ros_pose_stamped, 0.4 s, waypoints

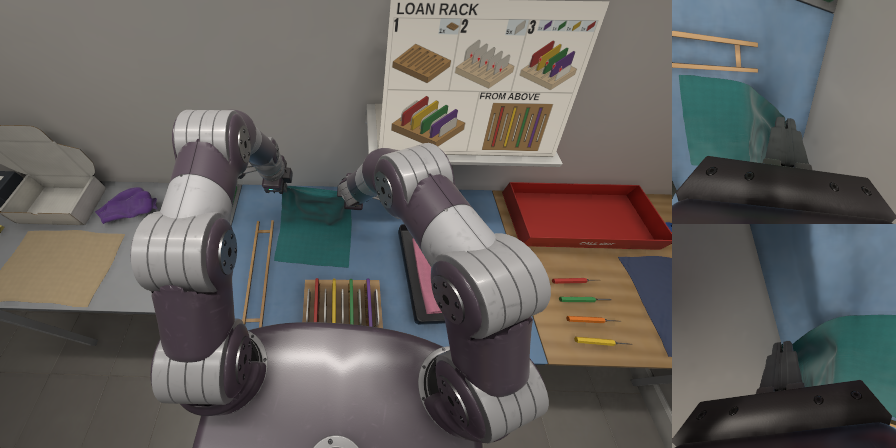R 581 -2 967, 60 1 -80, -80 0 -60, 2. L 583 218 971, 31 0 -95, 95 0 31, 2. Base. Head 5 57. Camera 15 7 1675, 54 4 -84, 8 -100 0
right_pose: {position: {x: 0.5811, y: -0.0025, z: 0.9671}, orientation: {x: -0.670, y: 0.672, z: -0.220, w: 0.224}}
right_gripper: {position: 0.0019}
left_pose: {position: {x: 0.5831, y: 0.2181, z: 0.9707}, orientation: {x: 0.699, y: 0.698, z: 0.112, w: 0.111}}
left_gripper: {position: 0.0024}
base: {forward: 0.0000, left: 0.0000, turn_left: 0.000}
head: {pan: 0.080, tilt: 0.998}

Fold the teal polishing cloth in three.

right_pose: {position: {x: 0.6119, y: -0.0031, z: 0.9321}, orientation: {x: -0.667, y: 0.669, z: -0.229, w: 0.235}}
right_gripper: {position: 0.0000}
left_pose: {position: {x: 0.6140, y: 0.2188, z: 0.9352}, orientation: {x: 0.697, y: 0.695, z: 0.125, w: 0.122}}
left_gripper: {position: 0.0007}
head: {pan: 0.081, tilt: 0.998}
